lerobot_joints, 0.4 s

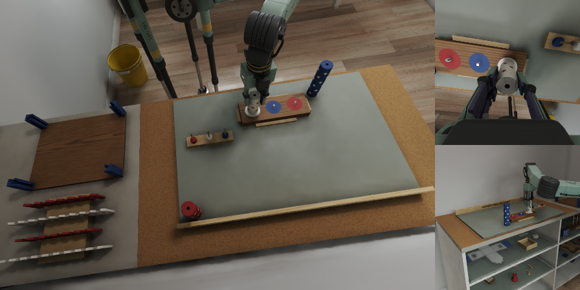R joints -63 97 75 119 77 99 138, 632 16 109, 0 0 -100, -29 -96 0, 36. Torso joints 618. Base. Camera 935 -267 682, -37 15 -92, 54 84 -8
{"j1.pos": -62.6, "j2.pos": 96.9, "j3.pos": 75.3, "j4.pos": 119.4, "j5.pos": 76.6, "j6.pos": 99.3, "j7.pos": 138.0, "grip.pos": 30, "t1.pos": 618.1, "forward.pos": 0.0, "left.pos": 0.0, "turn_left.pos": 0.0}

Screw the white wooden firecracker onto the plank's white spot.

{"j1.pos": -62.9, "j2.pos": 97.5, "j3.pos": 75.8, "j4.pos": 119.7, "j5.pos": 76.3, "j6.pos": 98.6, "j7.pos": 130.8, "grip.pos": 43, "t1.pos": 618.0, "forward.pos": 0.0, "left.pos": 0.0, "turn_left.pos": 0.0}
